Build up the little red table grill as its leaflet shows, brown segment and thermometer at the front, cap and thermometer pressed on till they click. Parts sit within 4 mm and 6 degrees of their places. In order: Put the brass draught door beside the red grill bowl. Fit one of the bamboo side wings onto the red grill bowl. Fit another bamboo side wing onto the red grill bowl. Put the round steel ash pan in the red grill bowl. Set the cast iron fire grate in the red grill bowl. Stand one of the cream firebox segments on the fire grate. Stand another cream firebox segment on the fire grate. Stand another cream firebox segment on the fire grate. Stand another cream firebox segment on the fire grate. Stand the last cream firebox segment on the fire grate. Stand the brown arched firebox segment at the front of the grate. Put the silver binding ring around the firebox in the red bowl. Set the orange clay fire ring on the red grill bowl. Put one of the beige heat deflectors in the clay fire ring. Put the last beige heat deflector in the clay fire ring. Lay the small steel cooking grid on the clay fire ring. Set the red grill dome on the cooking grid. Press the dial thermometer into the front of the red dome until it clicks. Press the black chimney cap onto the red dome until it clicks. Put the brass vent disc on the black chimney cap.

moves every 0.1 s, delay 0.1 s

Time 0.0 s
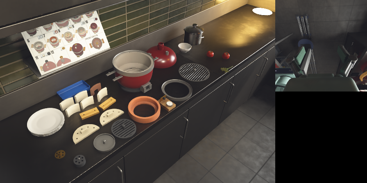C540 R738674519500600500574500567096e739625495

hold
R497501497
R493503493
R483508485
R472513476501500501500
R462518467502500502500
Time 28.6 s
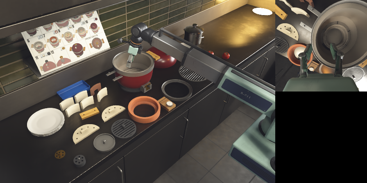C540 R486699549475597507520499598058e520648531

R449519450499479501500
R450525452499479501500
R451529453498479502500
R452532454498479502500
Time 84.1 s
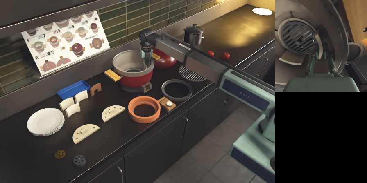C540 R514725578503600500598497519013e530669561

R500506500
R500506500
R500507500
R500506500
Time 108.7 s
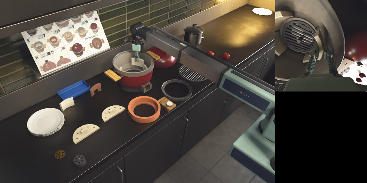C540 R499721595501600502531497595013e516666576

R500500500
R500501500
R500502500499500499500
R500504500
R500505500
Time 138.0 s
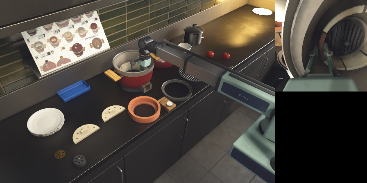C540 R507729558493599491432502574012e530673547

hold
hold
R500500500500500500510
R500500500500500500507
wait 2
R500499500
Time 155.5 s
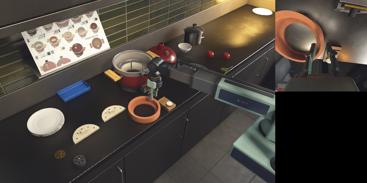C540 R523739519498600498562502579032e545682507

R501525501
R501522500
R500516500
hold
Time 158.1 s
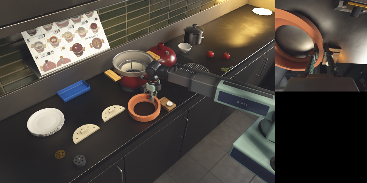C540 R523743520503600504562495579014e543685504

R500487500
R501476500
R501466501
R500452503498499502500
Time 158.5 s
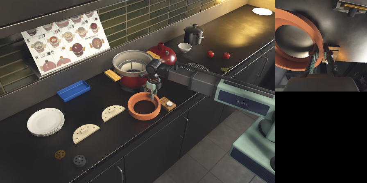C540 R523739520503600504562495579014e543683504

R499441505
R499434510498498501500
R498432514498498501500
R496432521498497501500
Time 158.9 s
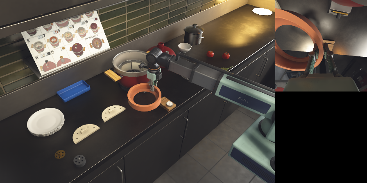C540 R523721522502600503560496580014e543669506

R494435529
R491441539
R489450547499499501500
R488460556
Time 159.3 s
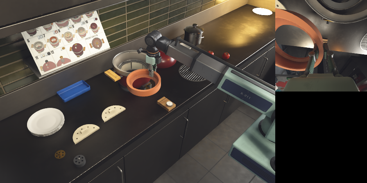C540 R521701532502600503558496581014e540651514

R487470561499500501500
R486480566
R485488568499502502500
R484495569
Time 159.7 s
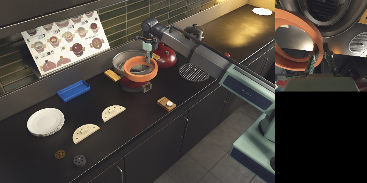C540 R516692554503600503558496581014e533641537

R484501569499502502500
R485506568498502501500
R485510566498502501500
R486513560498502502500
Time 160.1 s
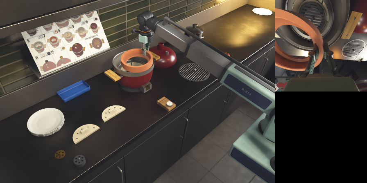C540 R511694574503600503560496580014e528641553

R488516551499502502500
R492519536
R495521522
R497525511
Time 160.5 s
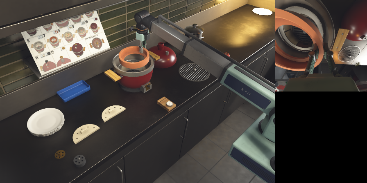C540 R507700590503600503562496579014e523646569

R499530504498500502500
R499530501
R500527499497500502500
R500519499
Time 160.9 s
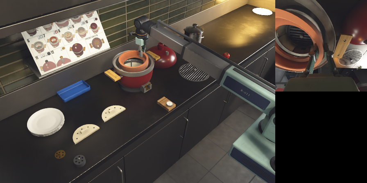C540 R506711592503600503562496579014e523657572

R500511499
hold
R500500499498500502500
hold
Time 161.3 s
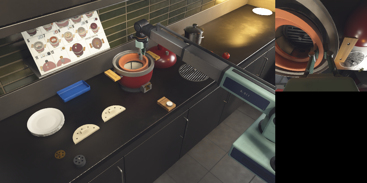C540 R506715592502600503562496579014e523660572

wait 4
R501496499
hold
hold
hold
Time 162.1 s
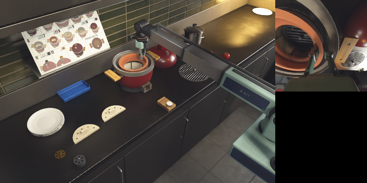C540 R507715592502600503562497579014e523660572

R500497499
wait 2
R500498499
R499499499499500501500
R498501499
R498502499
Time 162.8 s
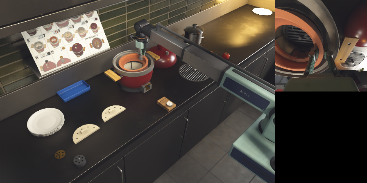C540 R506715591502600503562496579014e522660572

R499503499
R500503499
R501503499
R501503500
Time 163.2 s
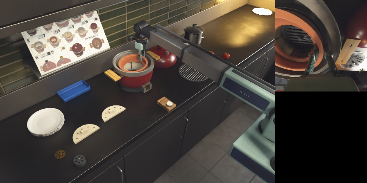C540 R506717591503600503562496579014e522662572

R501503500
R501504501
R501505501
R501505501
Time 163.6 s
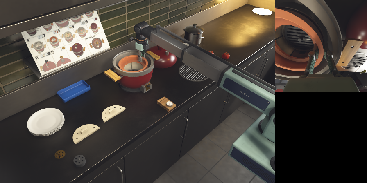C540 R506718591501600502562498579014e523663572

R501506500
R501506500
R500506500
R500506500
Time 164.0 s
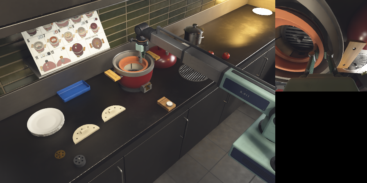C540 R506720591501600501562499579014e523665573

R500507500
R500498500499500501500
R500498500500500500500
hold
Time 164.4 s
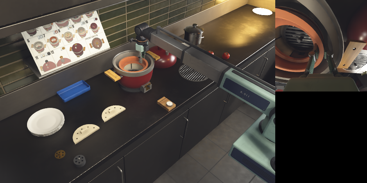C540 R506721591501600501562499579014e523665573

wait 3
R500498500499500501500
R500500500499500501510
R500500500498500502505
hold
R500500499499500501500
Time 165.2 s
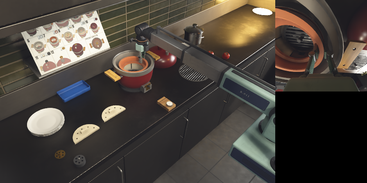C540 R506721592500600501562499579014e523665573

R501499500
R501494500
R501486500
R501474501
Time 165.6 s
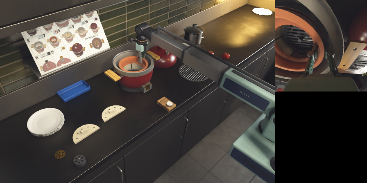C540 R506720591499600500562500579019e524664573

R500466500
R497465494
R493470485500501500500
R486475470500502500500
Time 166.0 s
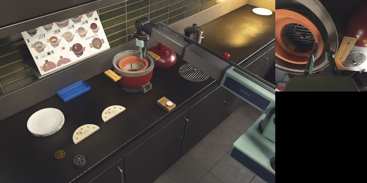C540 R506711591499600500562500579020e524657573

R479479456
R474483445499503500500
R471485439499503500500
R470487437499503500500
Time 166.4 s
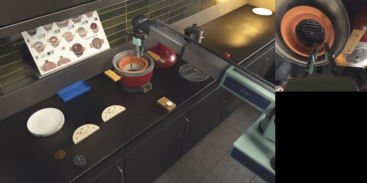C540 R499703577499600500564501577020e517649558

R469488436500503500540
R469491435500503500540
R469494435500503500540
R469499435499503501535
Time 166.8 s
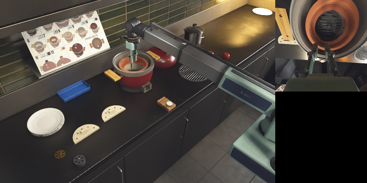C540 R491699559499600500566501575027e511647544

R468504436499504501500
R468511437
R469517438499503500500
R469525440499503500500
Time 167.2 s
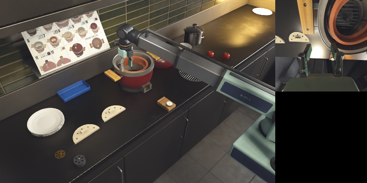C540 R481700538499600499569501572061e502647525

R470531442499503500500
R471537445500503500500
R473541449500503500500
R475546452500503501500
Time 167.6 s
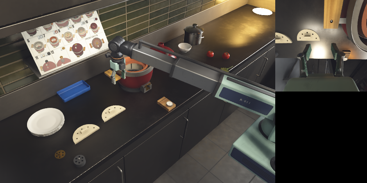C540 R470711516499600499572501570062e492658505

R476550456
R480553463499502501500
R484552471
R490545481
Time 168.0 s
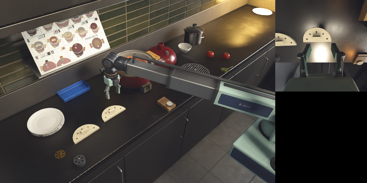C540 R462727503499600499574502568062e486673494

R494534489500501500500
R497522495
R499513498
hold
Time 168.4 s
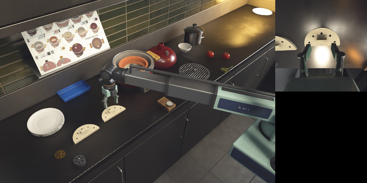C540 R460738499499600499574502567062e485681491

hold
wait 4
R499500501
hold
hold
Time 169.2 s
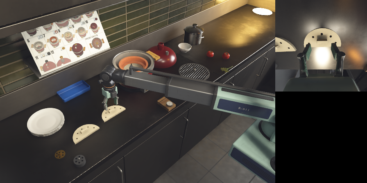C540 R460739499498600499574502567062e485682491

hold
hold
R501503500
R501506500
R502512500501499499500
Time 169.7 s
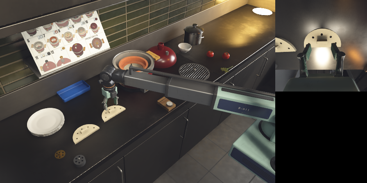C540 R460739499499600499574502567062e485682491

R502517500501499498500
R502520500
R501521500
R501518500
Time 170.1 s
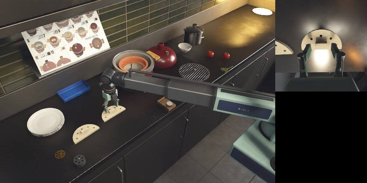C540 R461745499500600500574500567062e484686491

R500513500
R500507500
hold
hold
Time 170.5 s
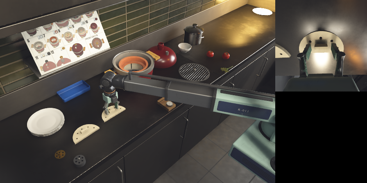C540 R461749499500600500574500567062e484690491

R500501500500500500460
R500501500500500500460
R500500500500500500460
R500500500500500500460
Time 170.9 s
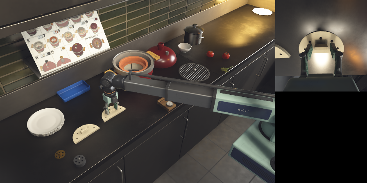C540 R461749499500600500574500567044e484691491

R500500500500500500490
R500500500500500500490
R500500500500500500490
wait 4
R500494500
R500485500
R502469502
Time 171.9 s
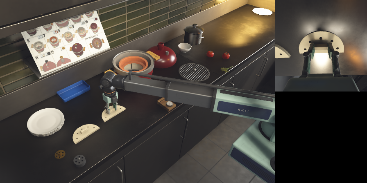C540 R461748499500600500574500567039e484690491

R504455504
R507443510
R511439516500501500500
R515437523
